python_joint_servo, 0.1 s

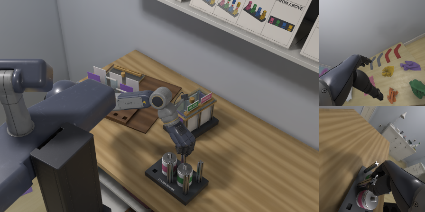R joints 70 57 76 104 -76 -77 27, -204 -487 130, 0 1 -100, -98 22 0, 4, tips 15 32 124, 16 57 126, 7 45 63, -10 43 56, -21 40 52. L joints -58 79 38 77 -59 -98 0, 544 -43 337, 0 0 -100, -100 0 0, 96, tips 15 12 123, 21 -106 124, 4 -106 125, -13 -107 122, -28 -104 102. Torso joints 577. Base. Camera -668 465 1292, 39 -64 -66, -85 -53 1
right.servo_j([1.225, 0.989, 1.319, 1.812, -1.332, -1.339, 0.476])
right.gripper.move(0.004)
right.move_thumb(0.015, 0.032, 0.124)
right.move_index(0.016, 0.057, 0.126)
right.move_middle(0.007, 0.045, 0.063)
right.move_ring(-0.010, 0.043, 0.056)
right.move_little(-0.021, 0.040, 0.052)
left.servo_j([-1.011, 1.383, 0.668, 1.335, -1.031, -1.710, -0.005])
left.gripper.move(0.096)
left.move_thumb(0.015, 0.012, 0.123)
left.move_index(0.021, -0.106, 0.124)
left.move_middle(0.004, -0.106, 0.125)
left.move_ring(-0.013, -0.107, 0.122)
left.move_little(-0.028, -0.104, 0.102)
torso.move(0.577)
base.move(0.000, 0.000, 0.000)

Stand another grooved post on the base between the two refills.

right.servo_j([1.221, 0.980, 1.327, 1.808, -1.324, -1.333, 0.484])
right.gripper.move(0.000)
right.move_thumb(0.017, 0.045, 0.120)
right.move_index(0.018, 0.045, 0.121)
right.move_little(-0.021, 0.041, 0.052)
